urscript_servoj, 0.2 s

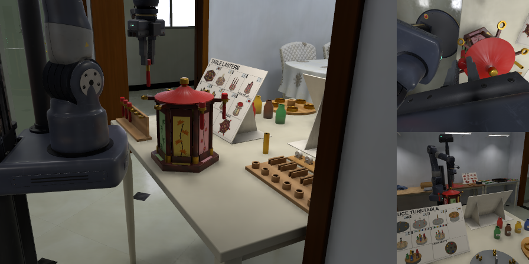R joints -49 0 107 1 73 97, 244 216 330, -1 1 -100, 75 66 0, 18. Torso joints 541. Base. Camera 216 -892 483, 16 93 -33, 99 -16 1
servoj([-0.8541, 0.0014, 1.8657, 0.0116, 1.2727, 1.6989])
rq_move(212)
set_torso([0.541])
set_base([0.000, 0.000, 0.0000])

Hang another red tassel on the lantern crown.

servoj([-0.6969, -0.0800, 1.9178, 0.0059, 1.3120, 1.5301])
rq_move(231)
set_base([0.000, 0.000, 0.0001])
